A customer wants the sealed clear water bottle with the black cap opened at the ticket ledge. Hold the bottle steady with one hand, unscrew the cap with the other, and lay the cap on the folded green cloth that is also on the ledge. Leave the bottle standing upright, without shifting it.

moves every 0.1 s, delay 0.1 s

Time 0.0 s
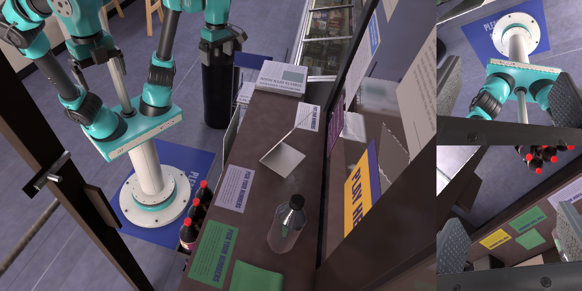C548 R423605402500600500574500568094 L498625464500600500426500433094

hold
R507502492496497500500 L501507492499501500500
R518506479491493501500 L502518480497502499500
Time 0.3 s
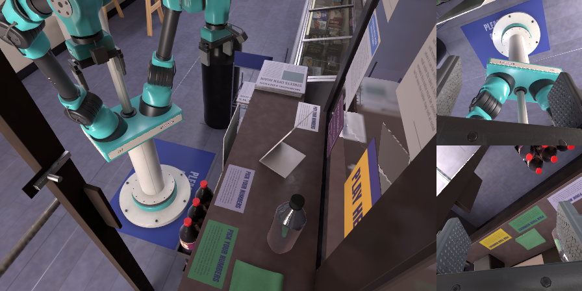C548 R424605401500600499573501568094 L498625464500600499426499433094

R528510467486489502500 L504529468495504499500
R533511461483485503497 L505536461493505499500
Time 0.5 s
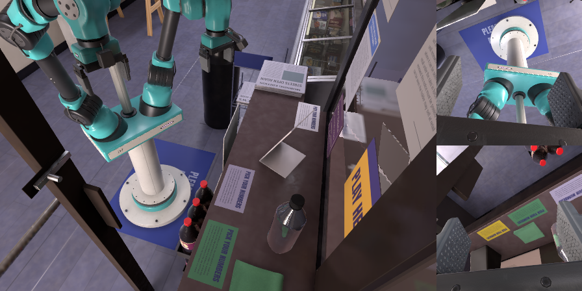C548 R429607396499600491568507573094 L498630458500600497424498434094

R535511459481483504500 L505540457491505499500
R536510459481482505500 L505541456490506498500
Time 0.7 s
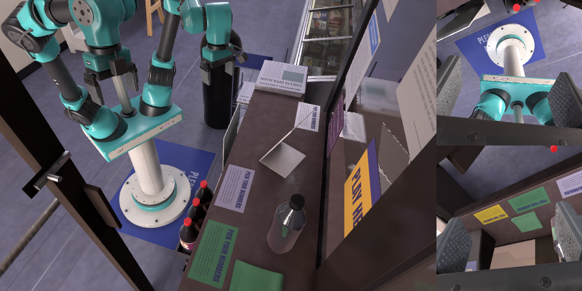C548 R438610385499597474556522580091 L500641447501599489421494439094

R535508462482481507500 L505541456490506498500
R535508465482481508497 L505542456490505498500
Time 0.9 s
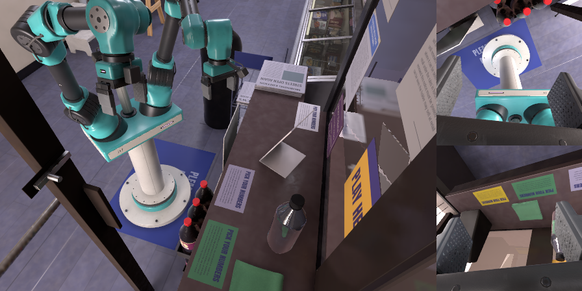C548 R444611378499593464547532582091 L501648440502599484419492442094

R534507468482482509500 L506542457489505498500
R533507470483482510500 L506542457488506498500
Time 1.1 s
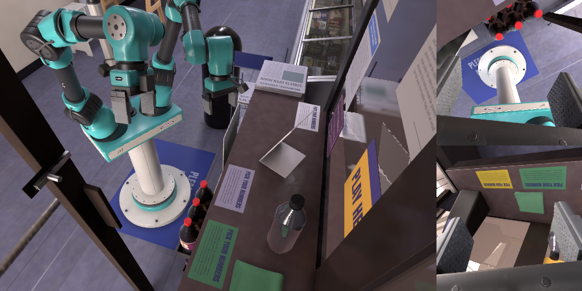C548 R452613371499588452533545583088 L502657430502597477417489446094

R534507472484481511500 L507542456487506497500
R534506474484481511500 L508541455485505496500
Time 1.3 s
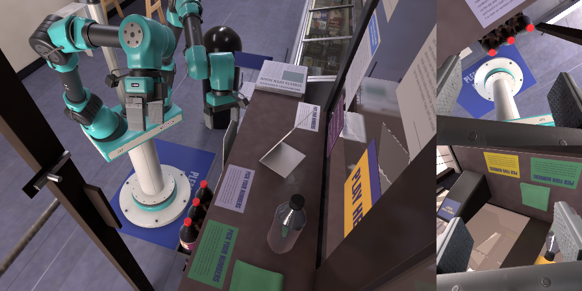C548 R459614365499581442517557580088 L503666420503595468414486451094

R534506477484482512500 L510539455484505496500
R534507479485482513497 L510538454483505496500
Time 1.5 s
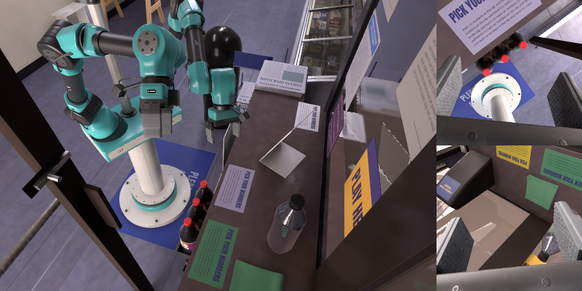C548 R466615359501574433501567574088 L506675410504591458412483456094

R535508481485482514500 L513536453482505495500
R535508483486483514500 L516533453480504494500
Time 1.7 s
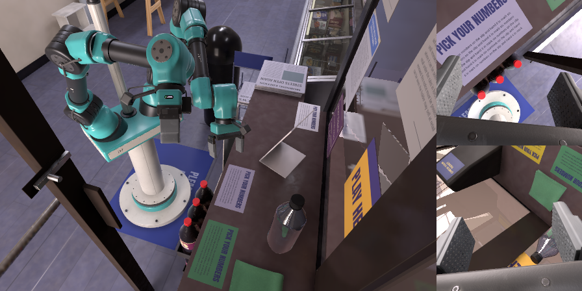C548 R474617355503567425484574565085 L508684400505585447410481461094

R536509485486482514500 L520529452478503492500
R535510488486483515497 L524522454477502491500
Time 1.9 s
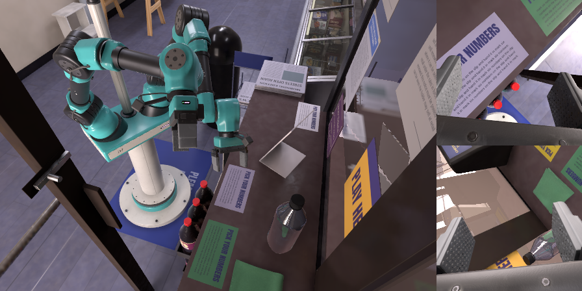C548 R482619352506559420468578554085 L512691390507575435408480467094

R535510490486483516500 L526515457476502490500
R536512492487483516500 L530509462477500489500
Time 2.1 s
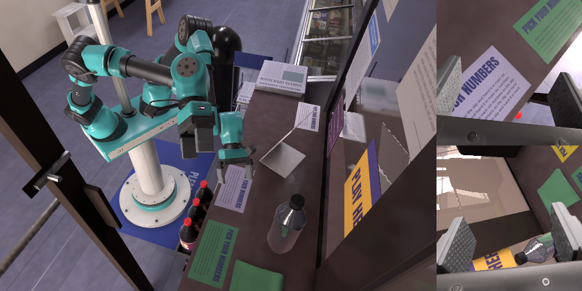C548 R490621349511551415453578541082 L517695380511563423406482472094

R535513494487483516500 L533501466477499488500
R535515495487484516500 L534496471478498488500
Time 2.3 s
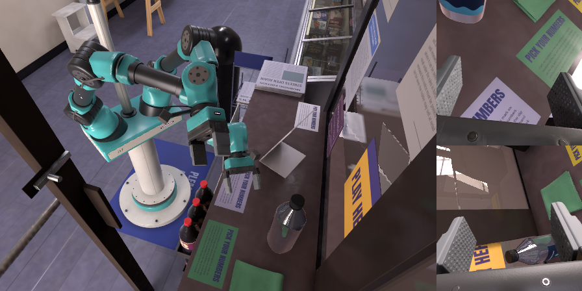C548 R497623348516544412439575526082 L524696371516548414404485474094

R535516497488484516500 L535490476478497488500
R534517499488484516497 L536485480478496487500
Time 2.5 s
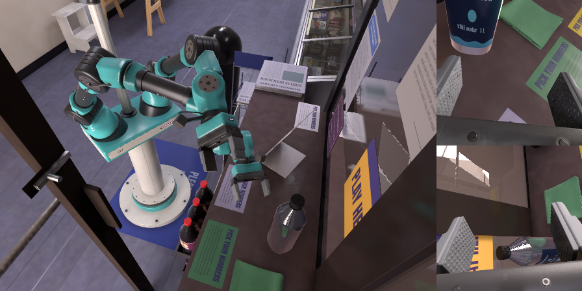C548 R505627347521538410428568512082 L531695365520532407404490475094

R535519501487484517500 L534483485480495487500
R535521502487484517497 L528483491484495489500
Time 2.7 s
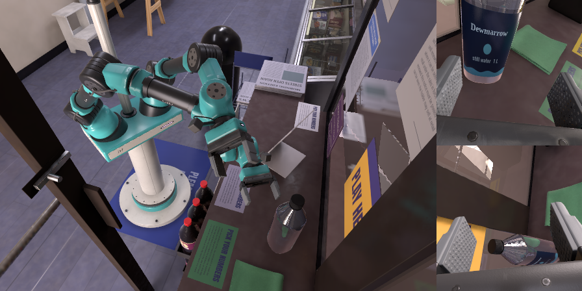C548 R513630347528533410419558496079 L539692361526515404404495474094

R534522505488484517500 L518487496489497493500
R533524506488485517500 L508494498
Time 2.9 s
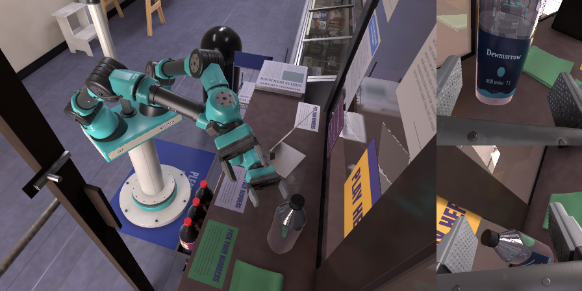C548 R520635348535528410413546481078 L544688360529503404404499471094

R532525507488485517500
R532527508488485517497 L501499500
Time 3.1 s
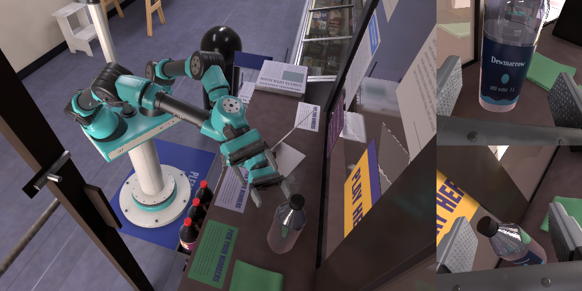C548 R528640349541525412411532468078 L545688360530500404404500470094

R529526509489486515500
R523522508490488513500
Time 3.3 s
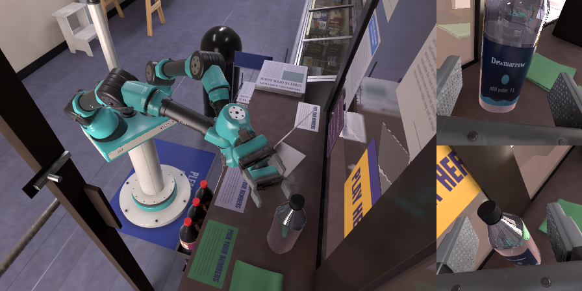C548 R535646351547523415412517456075 L545688360530500405405500470094

R515515506493492509500
hold
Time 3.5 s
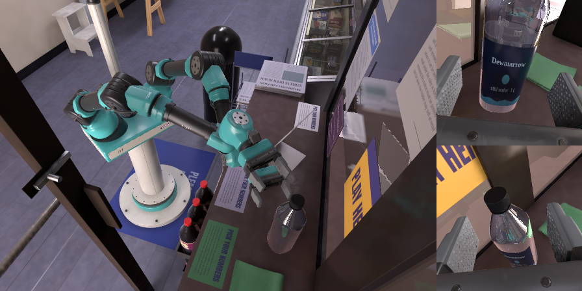C548 R540651353552521418415504447075 L545688360530500405405500470094

R501501500500499500500
hold
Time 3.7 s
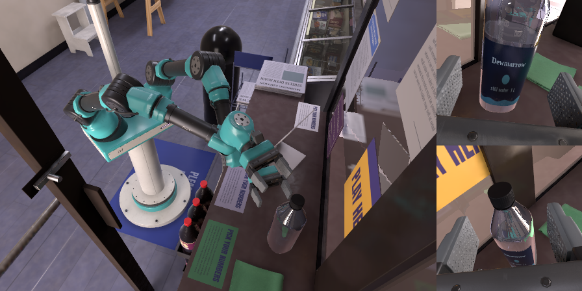C548 R540652353553521418415503447075 L545688360530500405405500470094

hold
L503501490500499500500
